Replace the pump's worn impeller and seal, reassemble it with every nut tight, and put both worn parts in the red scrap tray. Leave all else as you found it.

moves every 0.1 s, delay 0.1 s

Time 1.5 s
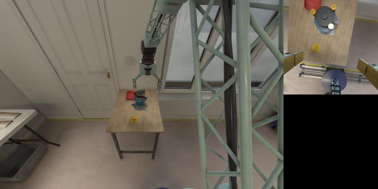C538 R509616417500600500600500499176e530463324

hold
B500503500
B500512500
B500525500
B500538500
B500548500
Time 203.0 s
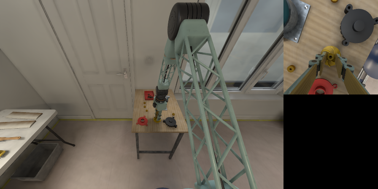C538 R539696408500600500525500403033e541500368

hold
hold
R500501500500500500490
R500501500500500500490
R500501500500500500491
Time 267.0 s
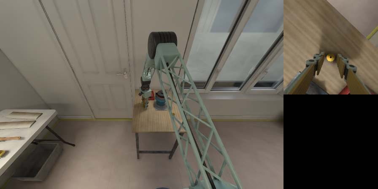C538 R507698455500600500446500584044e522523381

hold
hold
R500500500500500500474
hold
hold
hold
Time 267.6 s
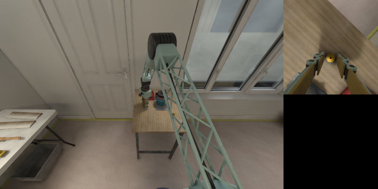C538 R507699455500600500446500584044e522524381

hold
hold
hold
hold
R500486500
R500469500500499500500
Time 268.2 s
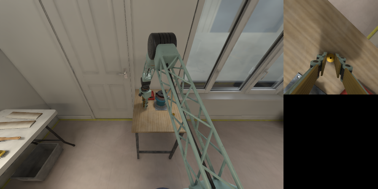C538 R507699455500600500446500584027e522524381

R500450500500496500500
R500442500500493500500
R500436500499490500500
R501435500499489500500
R505436502498487500500
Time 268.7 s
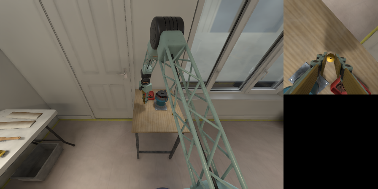C538 R507675455500600502438499579027e524507371

R511438504498486500500
R525444510498485500500
R538455514499485500500
R550471518499486500500
R558484520500486500500
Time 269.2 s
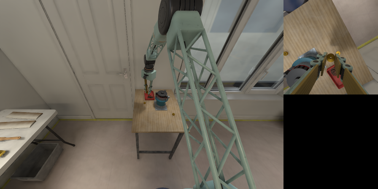C538 R517645458500600500421500561027e531494361

R562496522500487499500
R562500522500488499500
R562501522501489499500
R561501521501489499500
R556503519501489499500
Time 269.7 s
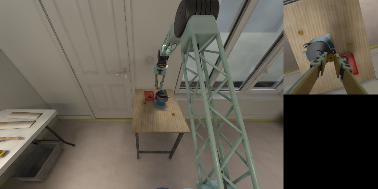C538 R547641468499600499409499541027e549498366

R547506516501490498500
R528513510501494498500
R510516504501497498500
R500512500
hold
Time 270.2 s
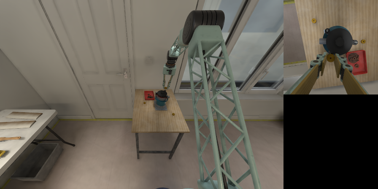C538 R567645475499600499404499528027e559505371

R499500500
hold
hold
R500501501
R501502501
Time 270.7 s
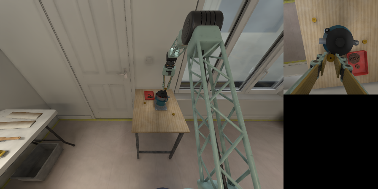C538 R566646475500600500404500528027e559505372

R501504501
R500505500
R499506500
R500506500
R500506500
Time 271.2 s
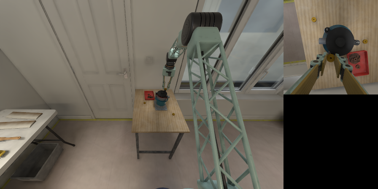C538 R567648475500600500404500528027e559506373

R500505500
R500505500
R500504500
R500500500
hold
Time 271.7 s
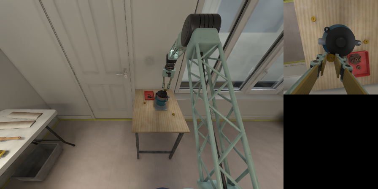C538 R567651475500600500404500528027e559507373

hold
hold
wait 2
R501500501500517500500
R501500500500535500500
R501501500501543500500
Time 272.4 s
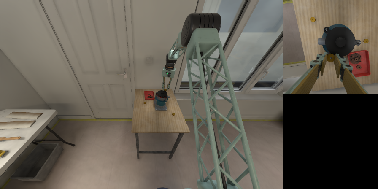C538 R567651475500600500407500536027e559507373

R501501500501543500500
R501501500500543500500
R501501500500543500500
R500501500500543500500
R500501500500543500500
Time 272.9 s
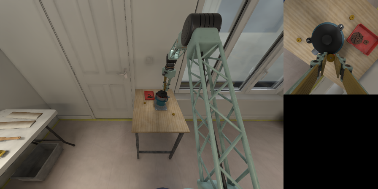C538 R567651475500600500458500591027e559507373

R500501500500543500500
R500501500500543500500
R500501500500543500500
R500501499500542500500
R500501499500542500500
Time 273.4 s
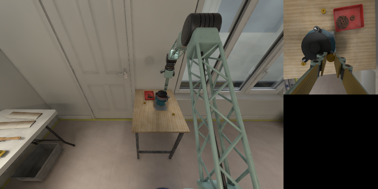C538 R567651475500600500534500594027e559507373

R500501499500543500500
R500501500500543500500
R500501500500543500500
R499501500500543500500
R499501500500543500500
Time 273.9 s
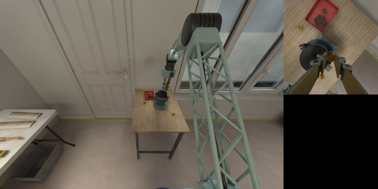C538 R567651474500600500590500543027e559507373

R499501500500542500500
R499501500500542500500
R499501500500543500500
R499501500500543500500
R499501500500543500500
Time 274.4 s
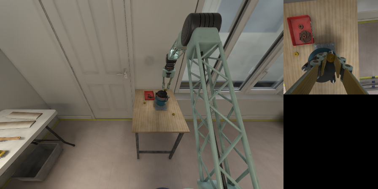C538 R566651474500600500595500468027e559507373

R499501500500543500500
R499501501500543500500
R499501501500543500500
R499501501500543500500
R499501501500543500500
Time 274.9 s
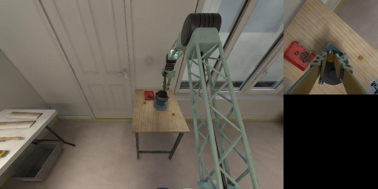C538 R566651475500600500545500411027e559507373

R500501501500543500500
R500501501500543500500
R500501501500542500500
R500501501500543500500
R500501501500543500500
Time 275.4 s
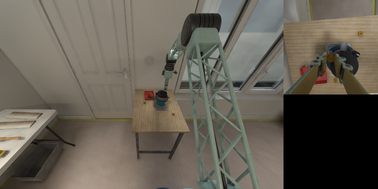C538 R566651475500600500470500405027e559507373

R500501501500543500500
R500501501500543500500
R500501501500543500500
R500501501500543500500
R500501501500537500510
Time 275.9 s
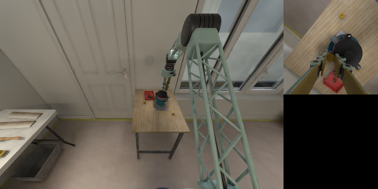C538 R566651475500600500412500453027e559507373

R500500500500522500500
R500500500500503500500
R500499500500480500500
R500499500500464500500
R500500500500458500500
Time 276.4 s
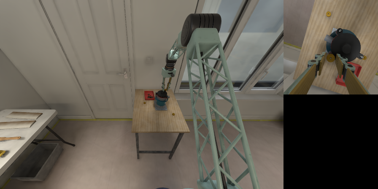C538 R566651475500600500403500476037e559507373

R500500500500458500500
R500500500500458500500
R500500500500457500500
R500500500500457500500
R500500500500458500500
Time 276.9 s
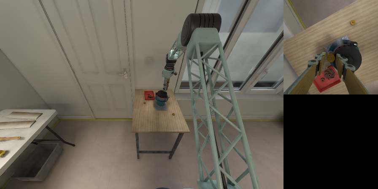C538 R566651475500600500447500415037e559507373

R500500500500458500500
R500500500500458500500
R500500500500458500500
R500500500500458500500
R500500500500458500500
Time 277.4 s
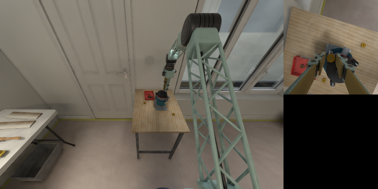C538 R566651475500600500521500402037e559507373

R500500500499458500500
R500500499499458500500
R500500500500458500500
R500500500500458500500
R500500500500458500500
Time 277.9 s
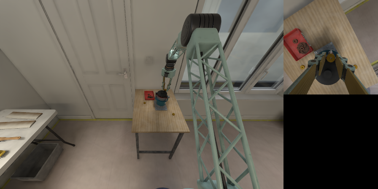C538 R566651474500600500583500444037e559507373

R500500500500458500500
R500500500500458500500
R500500500500458500500
R500500500500457500500
R500500500500458500500
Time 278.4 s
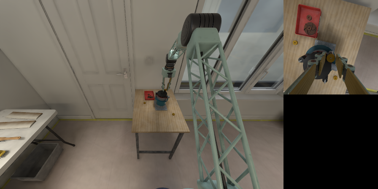C538 R566651475500600500599500516037e559507373

R500500500500458500500
R500500500500458500500
R500500500500458500500
R500499500500458500500
R500501500500458500500
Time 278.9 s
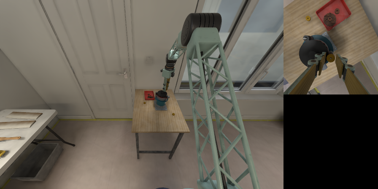C538 R566651475500600500560500580037e559507373

R500500500500458500500
R500500500500458500500
R500500500500465500481
R500500500500481500500
hold
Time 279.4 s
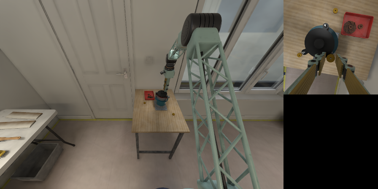C538 R566651475500600500491500600037e559507373

R500500500
hold
hold
R500499500500508500500
R500500500500524500500
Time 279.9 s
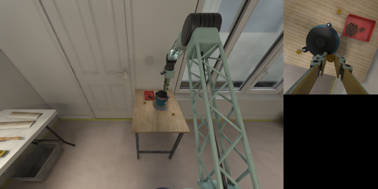C538 R566651475500600500486500599027e559507373

R500500500500537500500
R500500500500542500500
R500500500500542500500
R500500500500542500500
R500500500500542500500
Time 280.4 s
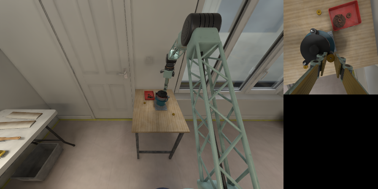C538 R566651475500600500545500589027e559507373

R500500500500542500500
R500500500500542500500
R500500500500542500500
R500500500500542500500
R500500500500542500500
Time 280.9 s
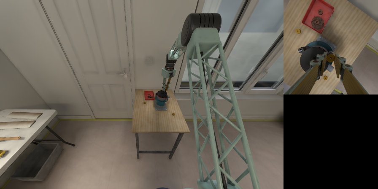C538 R566651475500600500594500533027e559507373

R500500500500542500500
R500500500500542500500
R500500500500543500500
R500500500500543500500
R500500500500542500500
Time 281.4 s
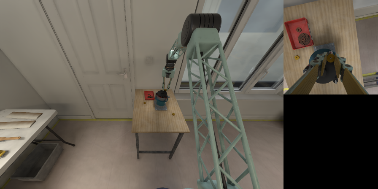C538 R566651475500600500591500459027e559507373

R500500500500542500500
R500500500500542500500
R500500500500542500500
R500500500500542500500
R500500500500542500500
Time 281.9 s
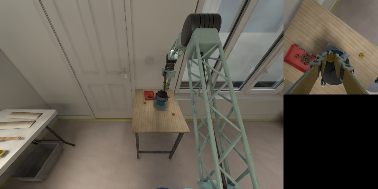C538 R566651475500600500537500407027e559507373

R500500500500542500500
R500500500500543500500
R500500500500543500500
R500500500500542500500
R500500500500542500500
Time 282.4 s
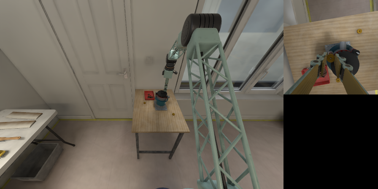C538 R567651475500600500462500407027e559507373

R500500500500542500500
R500500500500542500500
R500500500500542500500
R500500501500542500500
R500500501500532500500
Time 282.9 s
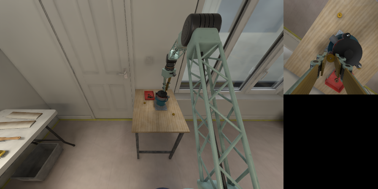C538 R566651474500600500409500459027e559507373

R500500501500515500500
hold
hold
R500499501500500500510
hold
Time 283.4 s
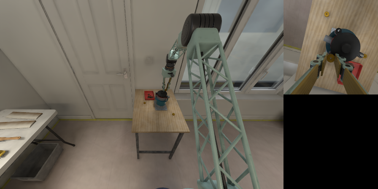C538 R566651475500600500401500487027e559507373

hold
hold
R500501500500496500500
R500500500500481500500
R500500500500466500500
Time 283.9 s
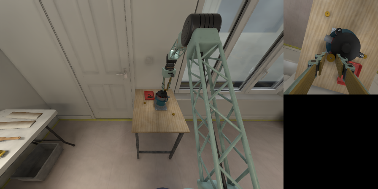C538 R566651475500600500402500482037e559507373

R500500500500458500500
R500500500500457500500
R500500500500458500500
R500500500500458500500
R500500500500458500500
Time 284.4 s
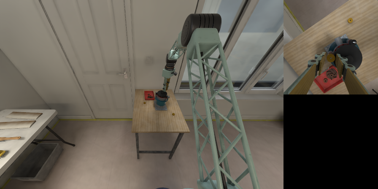C538 R567651475500600500439500421037e559507373

R500500500500458500500
R500500500500458500500
R500500500500458500500
R500500500500458500500
R500500500500457500500
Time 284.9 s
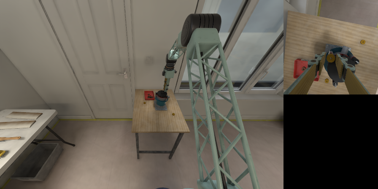C538 R567651475500600500511500401037e559507373

R500500500500458500500
R500500500500458500500
R500500500500458500500
R500500500500458500500
R500500500500458500500
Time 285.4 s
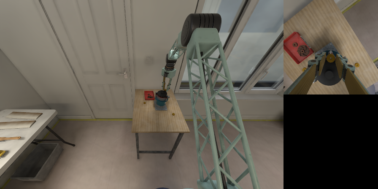C538 R567651475500600500577500436037e559507373

R500500500500458500500
R500500500500458500500
R500500500500458500500
R500500499500458500500
R500500499500458500500
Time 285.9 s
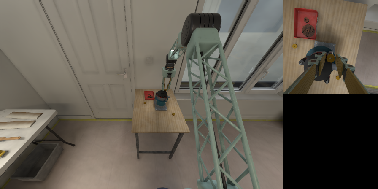C538 R566651475500600500600500507037e559507373

R500500500500457500500
R500500500500458500500
R500500500500458500500
R500500500500458500500
R500500500500458500500
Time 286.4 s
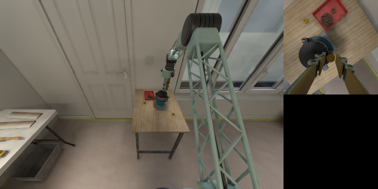C538 R567651475500600500567500574037e559507373

R500500500500458500500
R500500500500457500500
R500500500500458500500
R500500500500464500481
R500500500500480500500
